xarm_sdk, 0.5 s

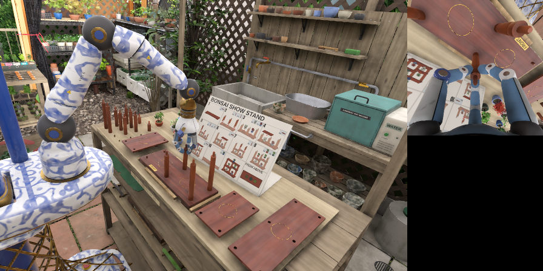R 463 -179 134, 0 -1 -100, -13 99 -1, 13, tips 0 -13 145, 12 8 145, -13 7 145. Base. Camera -54 -847 640, 60 66 -46, 77 -64 8
arm.set_servo_cartesian([463.1, -178.6, 133.9, -179.2, -0.3, -172.3])
arm.set_gripper_position(75)
arm.move_thumb(0.0, -13.3, 145.4)
arm.move_index(12.4, 7.5, 145.2)
arm.move_middle(-13.0, 7.5, 145.3)
base.move(0.0, 0.0, 0.0)

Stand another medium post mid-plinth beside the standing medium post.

arm.set_servo_cartesian([463.0, -178.4, 135.2, -179.2, -0.3, -172.3])
arm.set_gripper_position(100)
arm.move_thumb(0.0, -16.1, 145.6)
arm.move_index(13.7, 8.1, 145.4)
arm.move_middle(-14.4, 8.1, 145.5)
base.move(0.0, -0.1, 0.0)
